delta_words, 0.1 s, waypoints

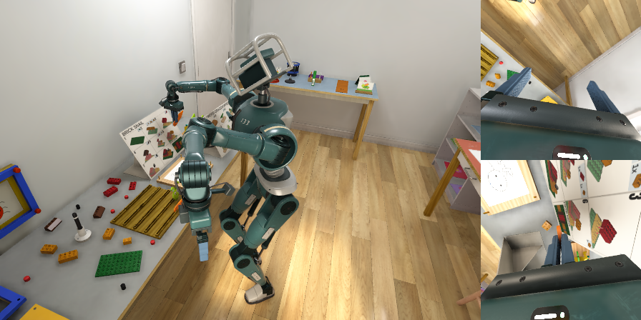R -376 716 1523, 0 100 1, -93 0 37, 5. L -91 569 490, 0 100 0, 28 0 -96, 110. Base. Camera 932, 2 55 84, 100 -3 0

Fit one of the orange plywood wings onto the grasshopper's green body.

R right 1 up 10 away 82 tipaway 3 cw 1 tipright 1 close 5 L right 0 B500500500
